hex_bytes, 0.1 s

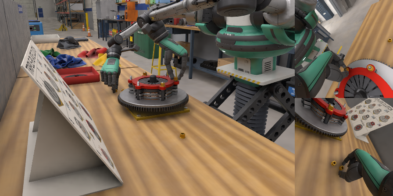R -148 327 1083, 1 100 0, -14 0 -99, 11, tips 15 29 125, 15 65 125, 6 44 74, -10 40 66, -21 39 59. L 100 221 882, 0 100 1, -97 -1 24, 1, tips 15 -36 124, 16 -59 125, 7 -45 63, -10 -43 56, -22 -42 51. Base. Camera 342, 0 32 95, 100 1 0

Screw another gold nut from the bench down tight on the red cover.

800800800800800800E26800800800800800800800800800800800800800800800800800800808807860FFE800800800800800800800800800800800800800800800800800800
